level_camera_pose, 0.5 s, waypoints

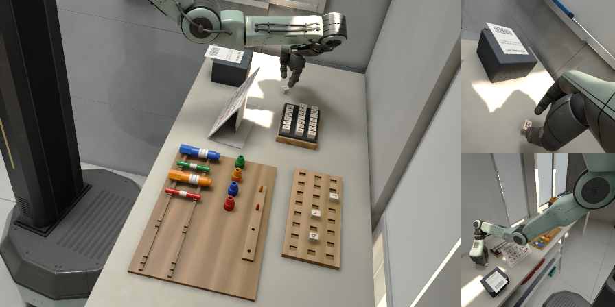R 264 747 1203, -1 100 2, -34 -2 94, 15, tips 20 32 149, 20 80 150, 8 52 90, -13 48 79. Base. Camera 805, 8 67 74, 99 -11 0
R566687551499600502466498594015t500500500i500500500m500500500r500500500 B500500500

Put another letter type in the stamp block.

R566686551500600501534499594014
